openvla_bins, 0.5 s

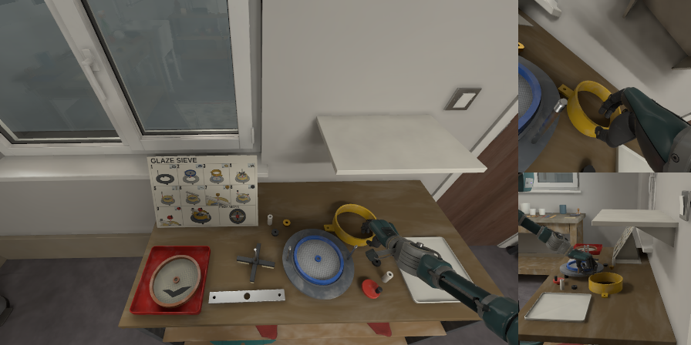R 397 235 814, 0 48 88, -5 -88 48, 24, tips 15 28 124, 23 66 125, 6 67 125, -10 40 66, -21 39 59. Base. Camera 821, 0 -71 -71

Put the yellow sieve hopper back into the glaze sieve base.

127 143 144 128 128 128 43 128 131 128 128 122 128 128 123 128 128 128 128 128 128 128 128 128 128
